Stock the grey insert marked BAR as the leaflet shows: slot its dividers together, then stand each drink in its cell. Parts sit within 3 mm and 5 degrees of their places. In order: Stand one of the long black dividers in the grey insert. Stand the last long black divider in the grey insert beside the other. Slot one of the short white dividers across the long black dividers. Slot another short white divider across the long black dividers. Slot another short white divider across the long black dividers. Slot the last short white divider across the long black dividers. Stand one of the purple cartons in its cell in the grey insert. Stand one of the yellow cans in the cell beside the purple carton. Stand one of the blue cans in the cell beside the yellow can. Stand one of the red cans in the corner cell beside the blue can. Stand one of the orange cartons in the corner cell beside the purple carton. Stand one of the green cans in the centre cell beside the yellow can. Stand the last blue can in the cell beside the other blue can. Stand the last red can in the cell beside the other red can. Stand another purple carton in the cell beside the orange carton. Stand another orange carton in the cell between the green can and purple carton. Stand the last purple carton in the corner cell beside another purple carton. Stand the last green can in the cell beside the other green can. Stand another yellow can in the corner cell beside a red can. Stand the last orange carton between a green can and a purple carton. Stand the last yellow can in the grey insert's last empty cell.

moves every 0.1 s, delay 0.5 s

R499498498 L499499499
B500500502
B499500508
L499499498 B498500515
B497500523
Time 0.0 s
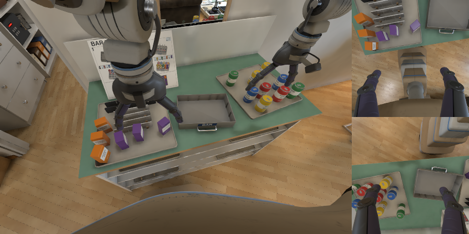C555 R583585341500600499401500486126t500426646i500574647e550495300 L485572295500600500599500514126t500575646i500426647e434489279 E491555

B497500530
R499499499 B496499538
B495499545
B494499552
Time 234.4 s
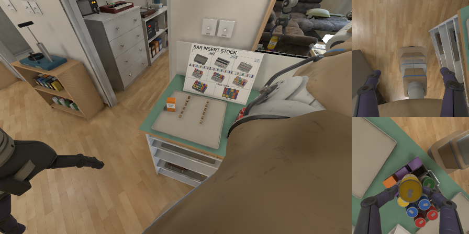C548 R622604336504599487405500468047t500468646i500531646e597494309 L446575267500600500565500576126t500575646i500426647e414500224 E450548

B535514501
B531513500
B527512500
B524510501
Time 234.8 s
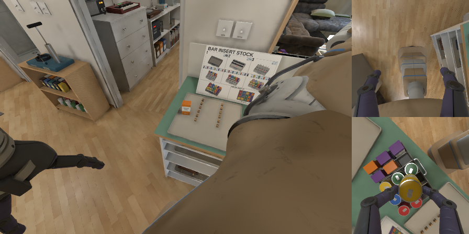C548 R622604336504599487405500468047t500468646i500531646e597494309 L446574267500600500565500576126t500575646i500426647e414500224 E450548

B519508501
B515506500
B510504500
B506503500
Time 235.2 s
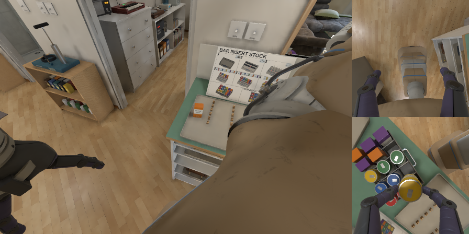C548 R622604336504599487405500468047t500468646i500531646e597494309 L446575267500600500565500576126t500575646i500426647e414500224 E450548

hold
hold
hold
hold
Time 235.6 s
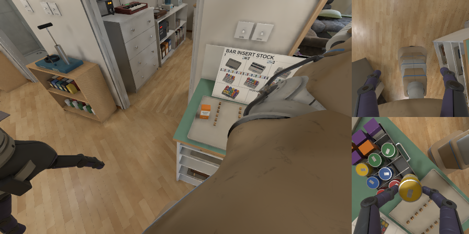C548 R622604336504599487405500468047t500468646i500531646e597494309 L446575267500600500565500576126t500575646i500426647e415500224 E450548

R504498497500501500500
R508498495
R509501495500501500500
R508504496
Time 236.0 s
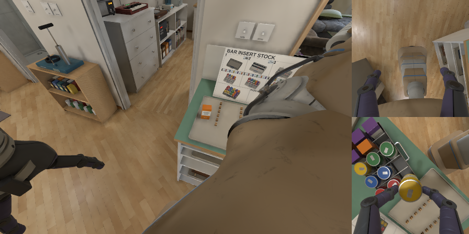C548 R622604336504599487405500468047t500468646i500531646e596494309 L446575267500600500565500576126t500575646i500426647e414500224 E450548

R505502498500501500500
R501499498
hold
hold
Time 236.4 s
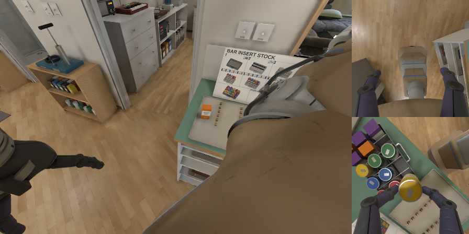C548 R624605335504599487405500469047t500468646i500531646e597495309 L446575267500600500565500576126t500575646i500426647e414500224 E450548

hold
hold
hold
R502503499501500501500
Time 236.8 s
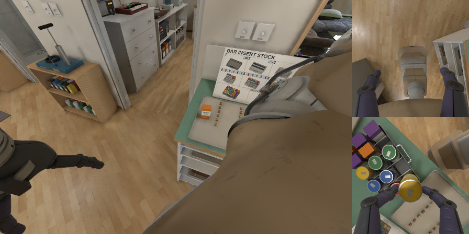C548 R625606335504599486405499470047t500468646i500531646e598496309 L446575267500600500565500576126t500575646i500426647e414500224 E450548

R503508499502500501500
R502513499
R501517498
R500519498
R499520499
R499519499
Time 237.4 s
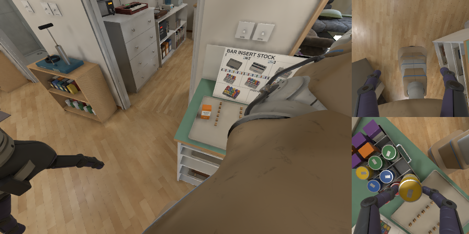C548 R626607335503599487405499470047t500468646i500531646e599498309 L446575267500600500565500576126t500575646i500426647e414500224 E450548

R500518498
R500518498
R500517498
R500515499
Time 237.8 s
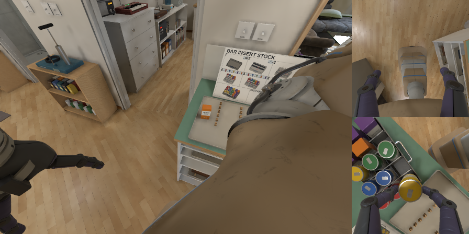C548 R626616335503599488405499470047t500468646i500531646e602504311 L446575267500600500565500576126t500575646i500426647e414500224 E450548

R500512499
R500505499500499500500
R500500499
hold
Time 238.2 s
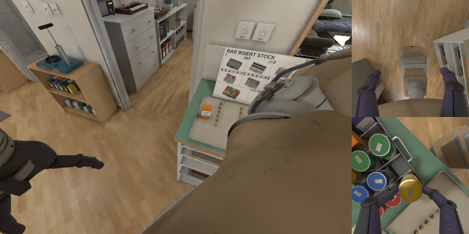C548 R626625335503599488405499470047t500468646i500531646e604510314 L446575267500600500565500576126t500575646i500426647e414500224 E450548

hold
hold
R500501498
R500503498t500509498i500485496
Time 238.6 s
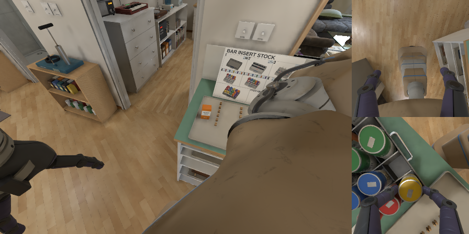C548 R626629335503599488405499469047t500468646i500531646e604513315 L446575267500600500565500576126t500575646i500426647e414500224 E450548

R500502499t500503499i500495499
Rt500499500i500501500
Rt500497500i500503500
Rt500495500i500505500
Rt500495500i500505500
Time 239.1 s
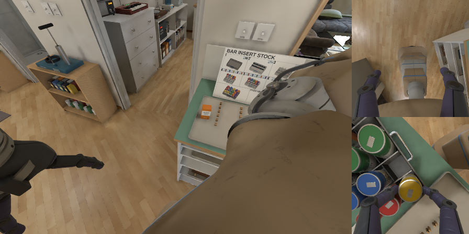C548 R626631335503599488405499469047t500468646i500532646e605513316 L446575267500600500565500576126t500575646i500426647e414500224 E450548

hold
Rt500499500
R500497498
R500490498
R499481499
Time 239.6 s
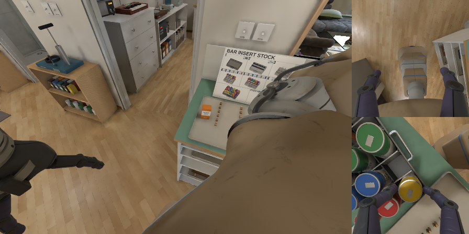C548 R626631335503599488405499469057t500463646i500536646e605514316 L446575267500600500565500576126t500575646i500426647e414500224 E450548

R495468501500501500500
R489456505501502500500
R475453513501504501500
R461456522501506501500
R452466527502508501500
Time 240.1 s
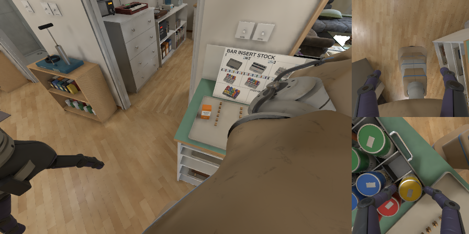C548 R626628335503599488405499469060t500461646i500538646e604511315 L446575267500600500565500576126t500575646i500426647e414500224 E450548

R446475530502508501500
R444485532502508501500
R442492533503509501500
R440496534503510501500
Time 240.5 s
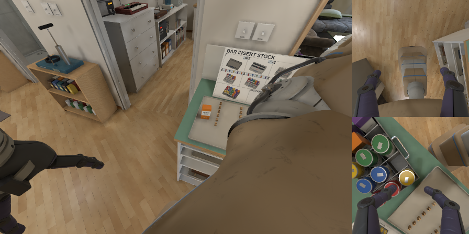C548 R618610340503599489404500473060t500461646i500538646e598497311 L446575267500600500565500576126t500575646i500426647e414500225 E450548

R441498533503509501500
R442501533503508501500
R442504533503509501500
R442511532503509501500
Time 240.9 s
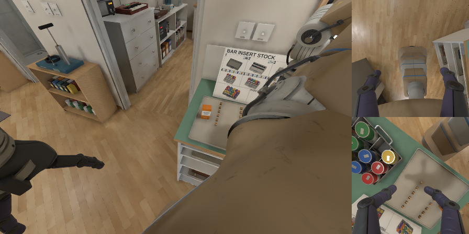C548 R595601353502600492401501485060t500461646i500538646e593494316 L446575267500600500565500576126t500575646i500426647e414500224 E450548

R445518531503508501500
R452527527503507501500e468528535
R462532521503506501500e467523528
R476529512e476519519
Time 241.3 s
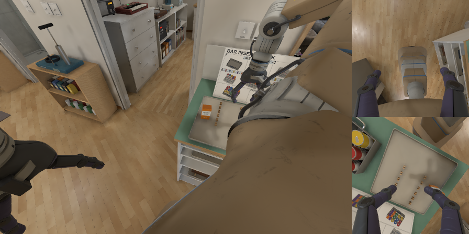C548 R570601369501600496400501498060t500461646i500538646e586501330 L446575267500600500565500576126t500575646i500426647e414500224 E450548

R490520504502501501500
R497509501t500499500
hold
R500498499
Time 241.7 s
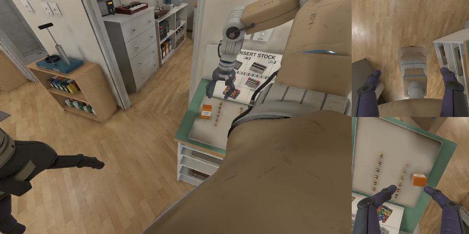C548 R548612382501600498401501511060t500461646i500538646e573512345 L446575267500600500565500576126t500575646i500426647e414499224 E450548

hold
hold
hold
hold
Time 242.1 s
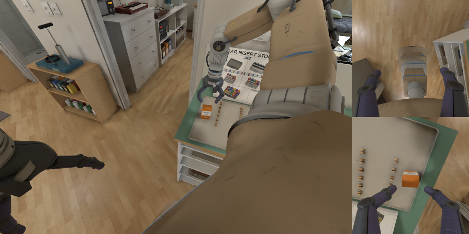C548 R544620384501600500401501513060t500461646i500538646e570516348 L446574267500600500565500576126t500575646i500426647e414499224 E450548

R501506496
R501514495501501500500
R501517496
R501517498
R501513498
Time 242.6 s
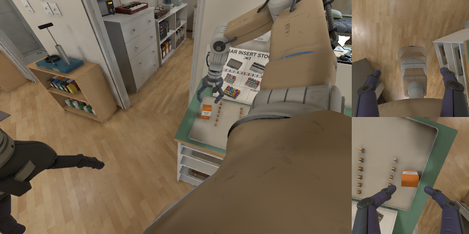C548 R544620384500600500401500513061t500461646i500538646e570516347 L446574267500600500565500576126t500575646i500426647e414499224 E450548

R500508498t500506500i500494500
Rt500512500i500488500
Rt500512500
Rt500503499i500495499
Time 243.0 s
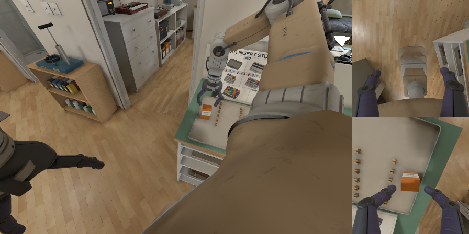C548 R544626384500600501401500514061t500461646i500538646e569520349 L446574267500600500565500576126t500575646i500426647e414499224 E450548

Rt500505499i500491498
Rt500508498i500487497
R500497499
R500490499t500509498i500486497
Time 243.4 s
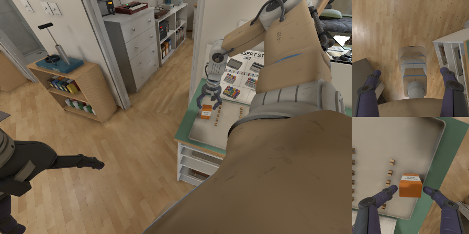C548 R544630383500600501401500514046t500468646i500531647e569521350 L446574267500600500565500576126t500575646i500426647e414499224 E450548

R500479498
R499464498500498500500t500510498i500487497
R495452499500494500500
R488451498500485499500
R480454496499475498500
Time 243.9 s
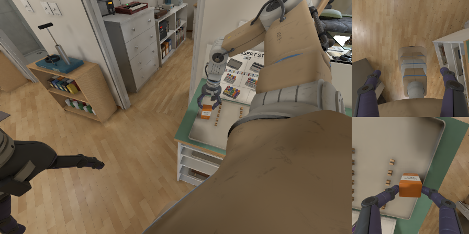C548 R544629383500600501401500514043t500469646i500529646e569521349 L446574267500600500565500576126t500575646i500426647e414499224 E450548

R475465489499469497500
R471475480500465498500
R471484464501464499500
R472491450501463499500
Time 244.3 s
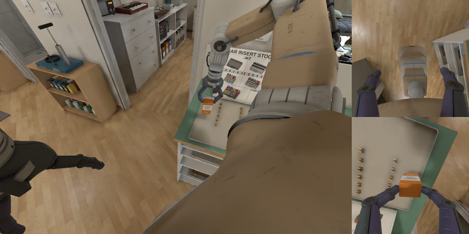C548 R542614384500600501400500507043t500470646i500529646e570511345 L446574267500600500565500576126t500575646i500426647e414499224 E450548

R477497440501465498500
R483502438500469499500
R490505452499478500500
R496507471499487500500
